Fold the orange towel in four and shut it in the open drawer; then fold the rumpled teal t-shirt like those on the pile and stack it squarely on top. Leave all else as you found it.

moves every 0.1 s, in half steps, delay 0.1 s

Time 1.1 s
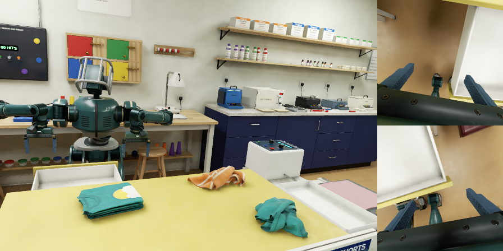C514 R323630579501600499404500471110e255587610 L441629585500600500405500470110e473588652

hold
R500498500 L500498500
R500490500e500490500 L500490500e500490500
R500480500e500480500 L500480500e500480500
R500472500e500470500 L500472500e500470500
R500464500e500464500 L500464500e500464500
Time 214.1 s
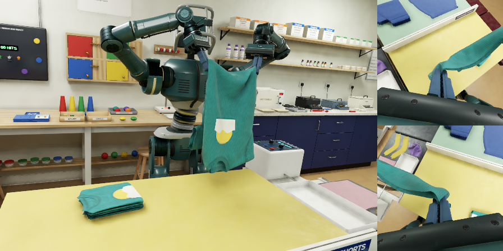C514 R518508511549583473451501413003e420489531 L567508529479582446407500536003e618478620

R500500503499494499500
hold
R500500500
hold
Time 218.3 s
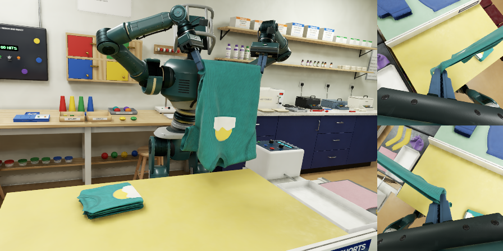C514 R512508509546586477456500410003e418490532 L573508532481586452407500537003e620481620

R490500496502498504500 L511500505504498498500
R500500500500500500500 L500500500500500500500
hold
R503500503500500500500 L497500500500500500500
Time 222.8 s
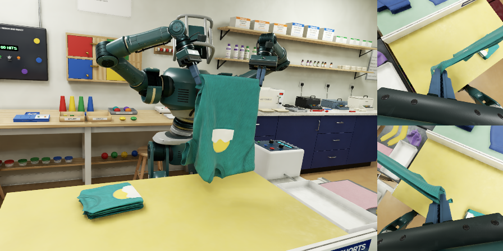C514 R511523509545586477456500410003e418505532 L573523532482586453407500536003e621495620

R500538500e500540500 L501538501e499540499
R500538500e500540500 L500540500e499540499
R499534501e501538501 L500536500e499538499
R499522501e504530501 L500522500e496530499
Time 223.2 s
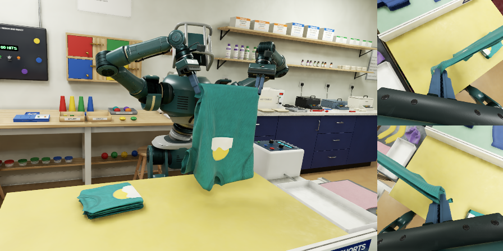C514 R511532509545586478456500410003e418513532 L573532532482586453407500536003e621504620

Re504514501
hold
hold
hold
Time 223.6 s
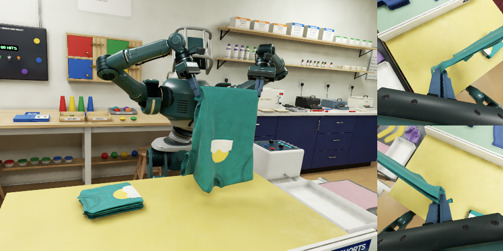C514 R511532509545586477456500410003e418515532 L573532532482586453407500536003e620506620

R499502499
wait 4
R500500500
hold
hold
R495500509501498501500 L497500509501500499500
R489500520 L492500520
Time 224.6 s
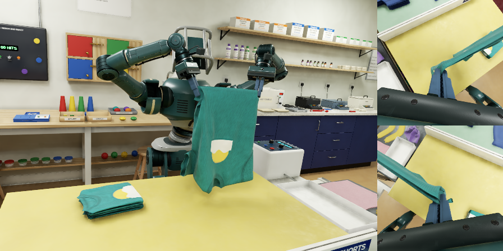C514 R511533509545587478456500410003e418515532 L573533533482587453407500536003e620506620

R482500536502498504500 L482500536504502498500
R477500550503498506500 L474502550506502500500
R473500557503498506500 L472502559507502498500
R472500559503498506500e476492519 L472502559506502497500e507506513
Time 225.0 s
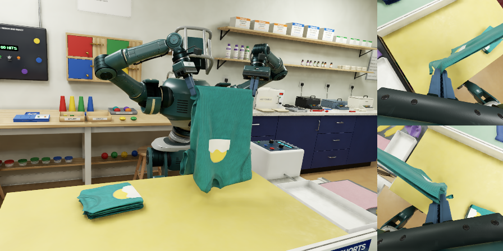C514 R507533519543588480458500409003e414515534 L568533543482588456407500538003e621506624

R472502559503498506500 L472504559506504497500e506504514
R473502557504498507500 L474504559507504498500e503502517
R476502557504498507500 L476504557507502498500e506508508
R476502557503498506500 L476506557507502498500e506508506
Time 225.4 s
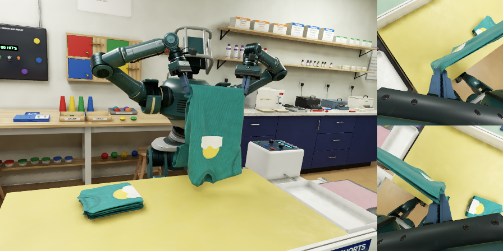C514 R501533532538591482459500409003e410513538 L562534555483590461408500540003e622507627

R476506560503496506500 L477508559507504498500
R473510563504494507500 L476512563508506497500
R475522564504494507500 L476522563507506496500
R477530559504494507500 L477532559507506496500e507512504
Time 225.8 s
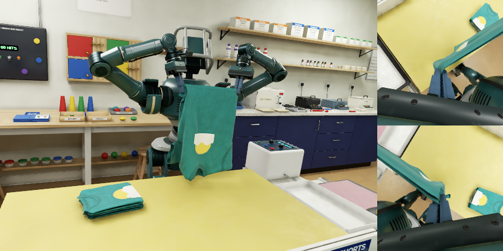C514 R495536546535593486462500408003e407513540 L556537569484593466410500543003e623508630

R485538539504496507500 L484538540508504497500
R495542517504498507500e497504500 L496542516507502498500
R504550490504500507500e501508493 L504550490507500498500
R509554473503500506500 L511554471506498497500
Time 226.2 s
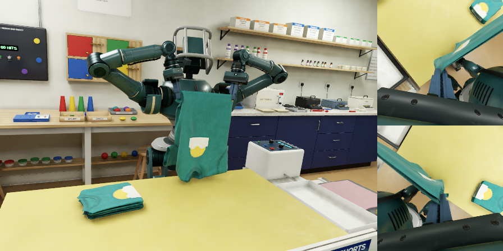C514 R494545550530595489463501407003e406515540 L555546573485595471411500545003e625511629

R513554463502502504500 L515552461504496498500
R516548460500504503500 L515548459503496500500
R517542459500506503500 L516542457501494499500
R516538454500506503500 L519538454501494499500
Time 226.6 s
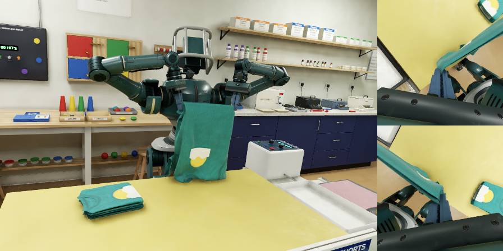C514 R496555542527596489461501408003e408518537 L557556566487595473410499543003e625513624

R517536450500506500500 L519536451501494499500e499506475
R519536449500506500500 L519536449501494499500e497504475
R519538451500506503500e517508485 L519536449501494499500e497506472
R519538451500506503500 L519536451501494499500e498510470
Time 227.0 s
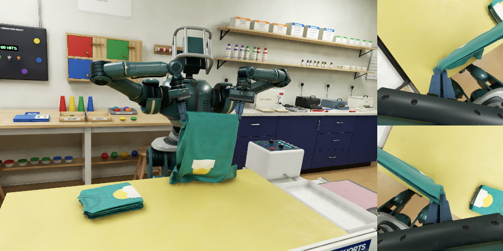C514 R501564530525596488456501410003e413521532 L562565554489596475408500538003e625515616

R517538453500506500500 L519538454500492500500e498512473
R516540454499508499500 L517540453499492501500e498512476
R517540456499508499500 L517542453497492500500
R517540456499508499500 L517542456497492500500
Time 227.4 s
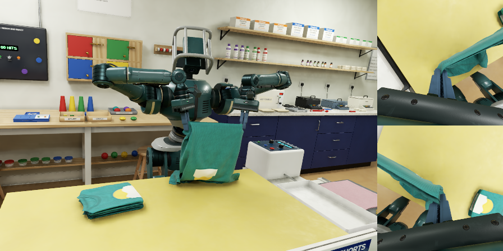C514 R504572521524596487452500412003e415524529 L566573544491596474406500534003e625517612

R517542456497506497500 L516542457497492500500
R516544457497508497500 L517542456499492501500
R516542457500508497500 L517542456499492501500
R516542457500508497500 L516542457497492500500
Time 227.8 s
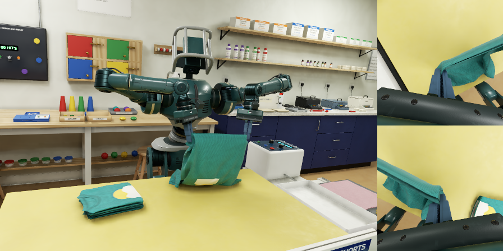C514 R509583511525596485446501416003e420529525 L570583534492596472404500527003e624522605

R517544456499508499500 L516542457497492500500
R517544456497508497500e520512488 L517544456496492502500
R515544456496508496500 L517544456496492502500
R516542457496508496500 L516542457494492500500e492514476
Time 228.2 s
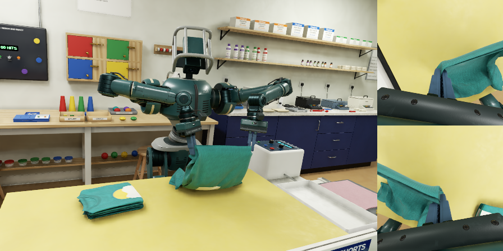C514 R512592501526595482442500419003e424532522 L573593524493595470402500522003e623526599

R516542457496508496500 L516542457493492502500e491516475
R516544457496508496500 L517544456493492502500e492520476
R516544457496508493500 L517544456493492502500
R516542457496508493500 L516542457492492500500
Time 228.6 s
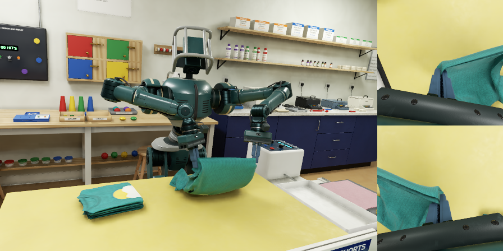C514 R516602491528593478437500422003e428537520 L577603514494593465401500516003e621531593

R515542459496508496500 L516542460494492500500
R515540461496506496500 L515540461494492500500
R511530471497504497500 L512530470494494500500
R505518483497504497500 L508518483
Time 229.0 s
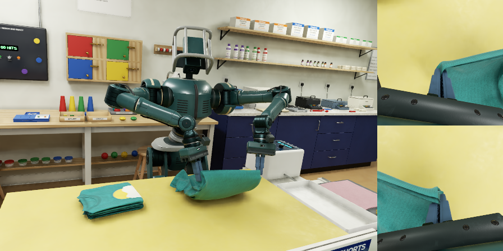C514 R519610483529592474434500425003e432542518 L580611506496592461401500511003e620536589

R503508491 L504508493
hold
hold
hold
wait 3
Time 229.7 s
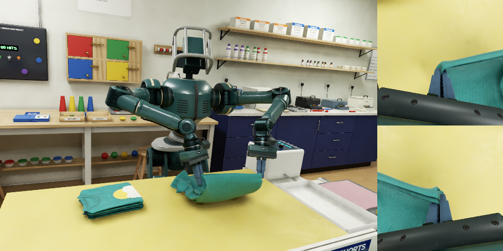C514 R519612482530592473433500426003e433543518 L581612505496592460401500511003e619536588

R501504496 L501504496
R504510490 L504508490499498501500
R507518484499502499500 L507518481499496501500
R508524477499504499500 L509526476497496500500
R511528471499504499500 L509530473497496500500
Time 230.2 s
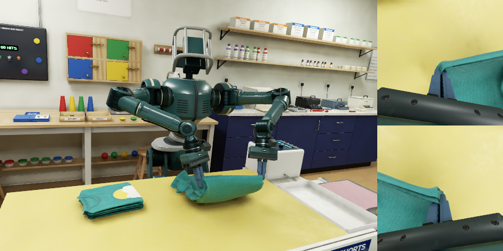C514 R520614480530591472433500426003e435545517 L582615503496591459400500510003e618539586

R511530471499504499500 L508530472497496500500
R511532471497504497500 L509530470497496500500
R511532471497504497500 L509532473497496500500
R509532473499504499500 L511532471497496500500
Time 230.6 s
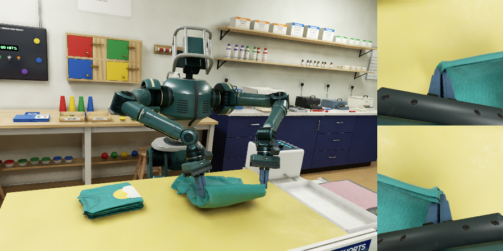C514 R523621474530591470431500428003e440550516 L584621496497591458400500507003e615544582

R509532473499504499500 L509532473497496500500
R509532473497504497500 L511532474497496500500
R509532473498504496500 L511532474497498500500
R509532473497504497500 L511532474497496500500
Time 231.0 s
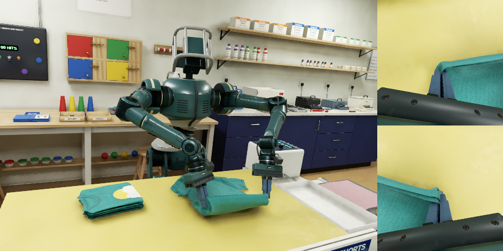C514 R525628468531590469429500430003e444555516 L586629491498590456400500505003e612550578

R511532474 L509532473497496500500
R509532476499504499500 L511532474496498499500
R508530477497504497500 L508532477497498500500
R505524483 L507524484497496500500
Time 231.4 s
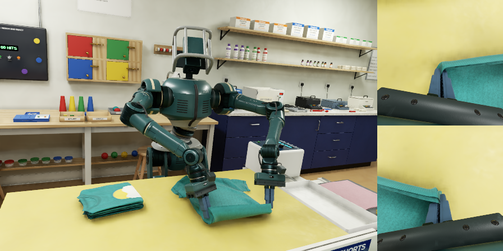C514 R527634463531589467427500431003e449559516 L588635486498589454400500503003e609554576

R504514490 L504514490
R501506496
hold
hold
